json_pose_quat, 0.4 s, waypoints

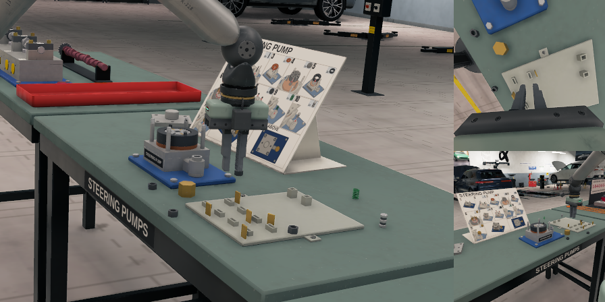R 533 -247 83, 0 1 -100, 96 -29 0, 14. Base. Camera -196 -1389 460, 51 82 -25, 86 -51 7
{"arm": {"position": [0.533, -0.247, 0.083], "rotation": [0.002, -0.803, -0.597, -0.003], "gripper": 0.014}, "base": [0.000, 0.000, 0.000]}

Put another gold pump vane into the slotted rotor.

{"arm": {"position": [0.519, -0.336, 0.060], "rotation": [0.000, -0.749, -0.662, -0.001]}}
